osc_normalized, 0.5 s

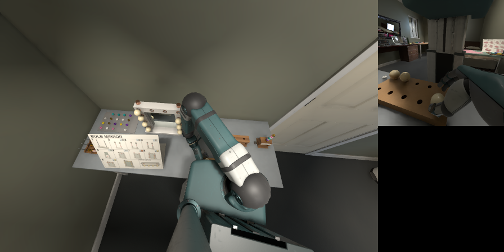R 226 109 72, -5 -67 -74, -98 -10 15, 45, tips 15 17 124, 21 77 125, 4 77 125. Base. Head 12 62. Camera 3 187 950, 46 10 -88, 22 -98 0

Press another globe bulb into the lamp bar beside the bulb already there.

[-0.003, -0.005, -0.125, 0.000, 0.000, 0.000, 0.06, 0.000, 0.000, 0.000, 0.000, 0.000, 0.000, 0.000, 0.000, 0.000, 0.000, 0.000, 0.000, 0.000, 0.000]
